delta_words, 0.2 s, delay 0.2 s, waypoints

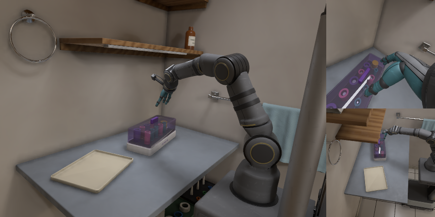R 5 228 1085, -40 90 18, 41 0 91, 81, tips 13 -10 103, 18 88 105, 3 89 106. Base. Camera 466, 1 23 97, 100 -6 0

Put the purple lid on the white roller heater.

R right 41 up 31 near 58 tipright 1t500499500i500501500m500500500 B500500500
